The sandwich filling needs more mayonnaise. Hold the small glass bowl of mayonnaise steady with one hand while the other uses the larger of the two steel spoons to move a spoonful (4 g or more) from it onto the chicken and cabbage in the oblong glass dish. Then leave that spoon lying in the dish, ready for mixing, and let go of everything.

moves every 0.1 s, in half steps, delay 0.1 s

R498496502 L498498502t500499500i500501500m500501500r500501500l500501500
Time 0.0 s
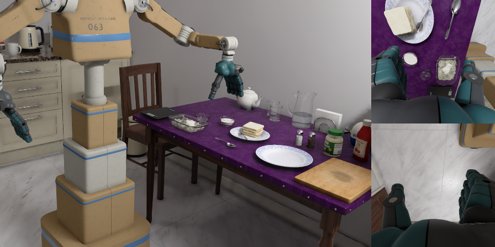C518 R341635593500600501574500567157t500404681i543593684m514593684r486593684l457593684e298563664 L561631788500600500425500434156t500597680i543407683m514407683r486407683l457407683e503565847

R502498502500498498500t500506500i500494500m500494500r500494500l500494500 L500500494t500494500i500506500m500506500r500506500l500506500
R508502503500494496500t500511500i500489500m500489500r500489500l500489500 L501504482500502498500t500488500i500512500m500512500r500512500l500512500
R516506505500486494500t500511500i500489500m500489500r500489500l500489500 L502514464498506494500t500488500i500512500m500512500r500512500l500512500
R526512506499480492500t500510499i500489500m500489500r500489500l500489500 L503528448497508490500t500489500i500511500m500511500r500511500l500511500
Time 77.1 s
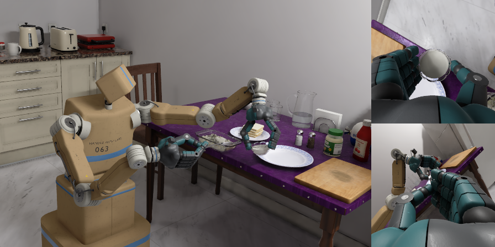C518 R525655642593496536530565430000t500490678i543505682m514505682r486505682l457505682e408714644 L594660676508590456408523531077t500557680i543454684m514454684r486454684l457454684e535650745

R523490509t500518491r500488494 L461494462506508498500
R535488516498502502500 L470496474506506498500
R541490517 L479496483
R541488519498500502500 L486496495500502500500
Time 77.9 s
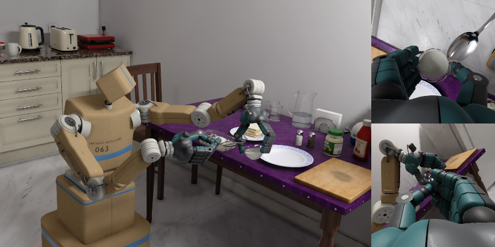C518 R539652647594500534526563427000t500490678i543505682m514505682r486505682l457505682e421708650 L586660666506592461411522539077t500557680i543454684m514454684r486454684l457454684e530646737

R527490512
R517492511498500502500
R511494507498500502500
hold
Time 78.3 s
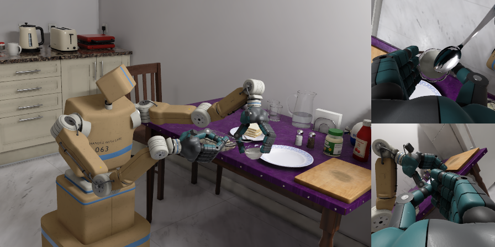C518 R546651650594502534525563427000t500490678i543505682m514505682r486505682l457505682e426705652 L586660666506592461411522539077t500557680i543454684m514454684r486454684l457454684e530646737

hold
hold
hold
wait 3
R494490500498502504500
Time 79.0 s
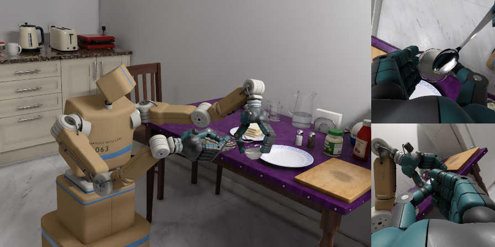C518 R547651650594503534525563427000t500490678i543505682m514505682r486505682l457505682e427704653 L586660666506592461411522539077t500557680i543454684m514454684r486454684l457454684e530646737

R494486502497502508500
R494478506493504515500
R495474508491506523500
R497466510488508529500
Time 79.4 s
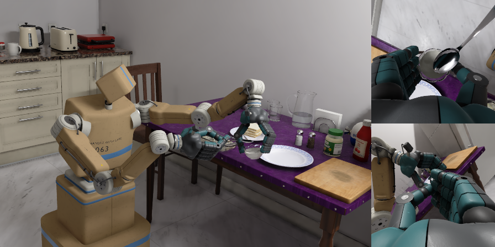C518 R546649650594509532519563424000t500490678i543505682m514505682r486505682l457505682e429701652 L586660666506592461411522539077t500557680i543454684m514454684r486454684l457454684e530646737

R499464512486510531500
R503464512484512533500
R507468514486510533500
R511476513488508529500
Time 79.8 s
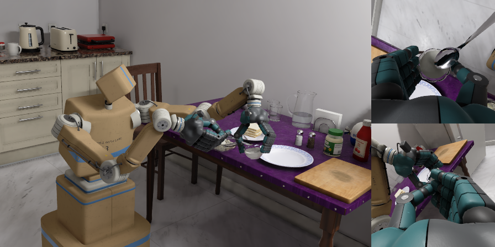C518 R546643652591534523499557418000t500490678i543505682m514505682r486505682l457505682e436686652 L586660666506592461411522539077t500557680i543454684m514454684r486454684l457454684e530646737

R513488511489506523500
R515500509493504515500
R515508507496504506500
R514518505
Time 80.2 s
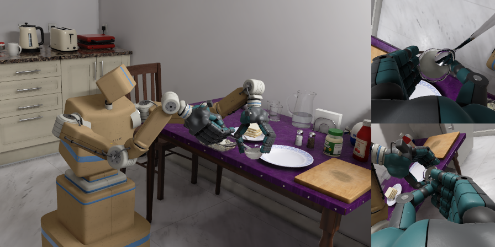C518 R550641654585551515486549414000t500490678i543505682m514505682r486505682l457505682e442672656 L586660666506592461411522539077t500557680i543454684m514454684r486454684l457454684e530646737

R512520503502500496500t500517492r500487493
R508524501503498490500
R502528498505498484500
R500532496509498477500
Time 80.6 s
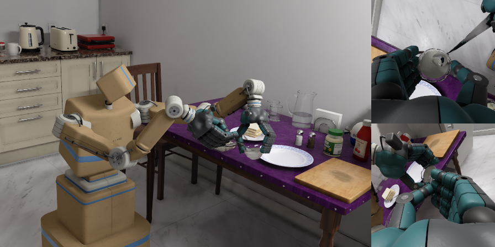C518 R553646655586549515487550415000t500490678i543505682m514505682r486505682l457505682e443676657 L586660666506592461411522539077t500557680i543454684m514454684r486454684l457454684e530646737

R498534496510496473500
R496534496510496471500
R496530496510496471500
R496524496510496473500
